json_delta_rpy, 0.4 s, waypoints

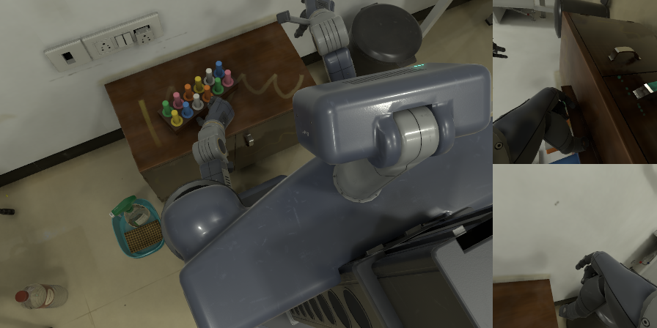R 532 -249 629, 37 0 -93, 77 -56 31, 55, tips 15 -1 124, 15 94 125, 6 43 74, -10 40 66, -22 40 59. L 472 54 422, 71 21 -67, -29 96 0, 43, tips 15 -7 124, 15 -86 125, 7 -43 74, -10 -40 66, -21 -39 60. Base. Camera -32 219 1479, 28 -17 -95, -43 -90 4

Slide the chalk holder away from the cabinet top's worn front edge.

{"right": {"position": {"x": 0.0, "y": 0.2, "z": -0.2}, "rotation": {"roll": -0.1, "pitch": 0.0, "yaw": 0.0}, "thumb": {"thumb_x": 0.0, "thumb_y": 0.1, "thumb_z": 0.0}, "index": {"index_x": 0.0, "index_y": 0.2, "index_z": 0.0}, "middle": {"middle_x": -0.1, "middle_y": 0.1, "middle_z": -0.6}, "little": {"little_x": -0.1, "little_y": 0.2, "little_z": -0.7}}, "left": {"position": {"x": 31.4, "y": 12.6, "z": 0.7}, "rotation": {"roll": 0.1, "pitch": 0.2, "yaw": -3.6}, "thumb": {"thumb_x": -0.1, "thumb_y": 0.1, "thumb_z": 0.0}, "index": {"index_x": 0.0, "index_y": -0.2, "index_z": 0.0}, "middle": {"middle_x": -0.1, "middle_y": -0.2, "middle_z": -0.6}, "ring": {"ring_x": -0.1, "ring_y": 0.0, "ring_z": 0.0}, "little": {"little_x": 0.4, "little_y": 0.1, "little_z": -0.5}}, "base": {"forward": 0.1, "left": 0.0, "turn_left": 0.0}}
